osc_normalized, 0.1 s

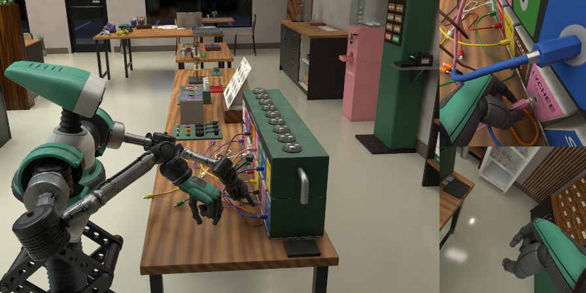R 475 -328 263, 1 0 -100, 99 -17 1, 14, tips 15 27 124, 15 67 125, 7 43 74, -10 40 66, -21 39 59. L 644 142 60, 50 -18 -85, 1 -98 21, 6, tips 19 -30 124, 16 -57 125, 7 -45 63, -10 -43 56, -22 -42 50. Base. Camera 469 -1383 875, 4 93 -36, 100 -5 -2

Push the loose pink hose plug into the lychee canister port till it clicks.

[0.000, 0.000, 0.000, 0.000, 0.000, 0.000, 0.72, 0.000, 0.000, 0.000, 0.000, 0.000, 0.000, 0.000, 0.000, 0.000, 0.000, 0.000, 0.000, 0.000, 0.000, 0.000, 0.013, -0.001, 0.001, 0.000, 0.000, 0.000, 1.00, 0.000, 0.000, 0.000, 0.000, 0.000, 0.000, 0.000, 0.000, 0.000, 0.000, 0.000, 0.000, 0.000, 0.000, 0.000, 0.000, 0.000, 0.000]
